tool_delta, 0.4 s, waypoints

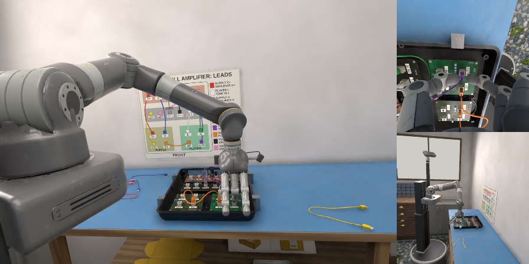R 99 381 711, 0 100 -3, -14 -3 -99, 13, tips 0 -19 158, 30 125 157, 0 17 160, -30 124 158. Base. Camera 437, -2 19 98, 100 8 0

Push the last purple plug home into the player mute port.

R496500498499500500499t500502500i500500500m500498500r500500500 B500500500
